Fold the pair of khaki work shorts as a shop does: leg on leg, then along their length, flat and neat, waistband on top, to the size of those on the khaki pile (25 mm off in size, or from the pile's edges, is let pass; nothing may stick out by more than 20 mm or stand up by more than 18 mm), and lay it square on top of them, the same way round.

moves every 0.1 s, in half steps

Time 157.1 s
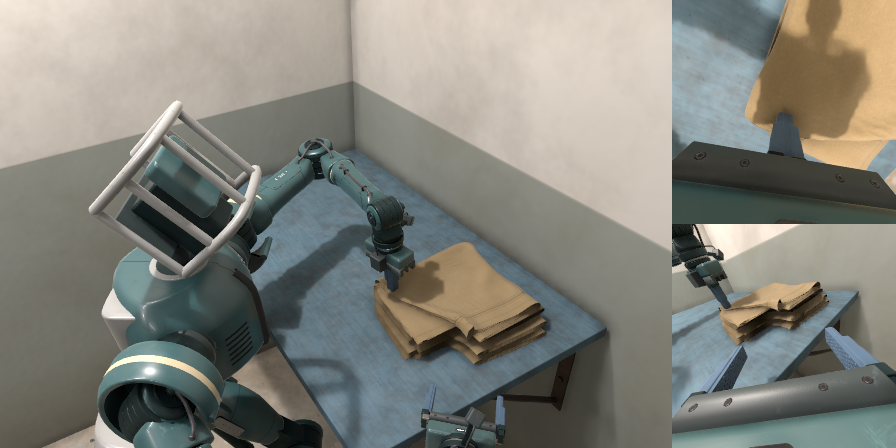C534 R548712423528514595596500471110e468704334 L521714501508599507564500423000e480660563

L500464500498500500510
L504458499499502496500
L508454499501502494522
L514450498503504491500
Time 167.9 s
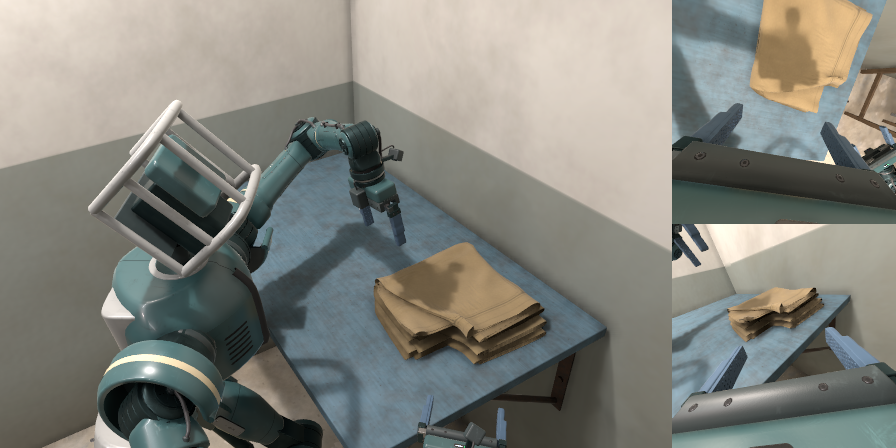C534 R545705412528514595596500472110e462700327 L516670495522597496548486414110e477645561

hold
hold
hold
hold
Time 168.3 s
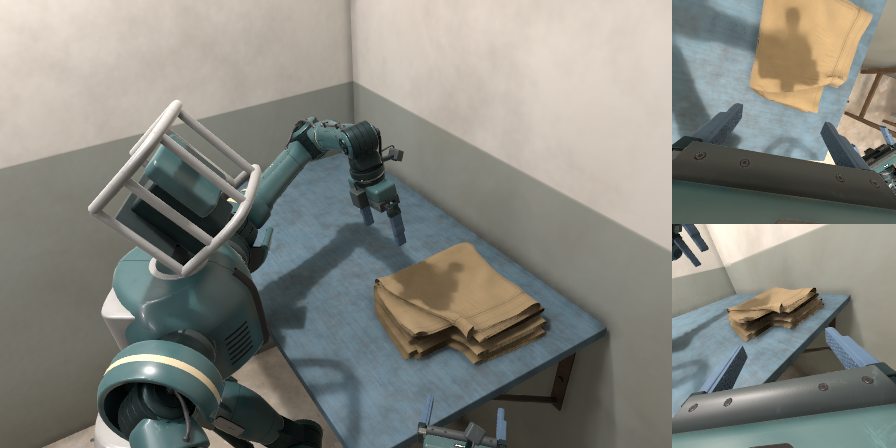C534 R545705412528514595596500472110e462700327 L516670495522598496548486414110e477645561

done
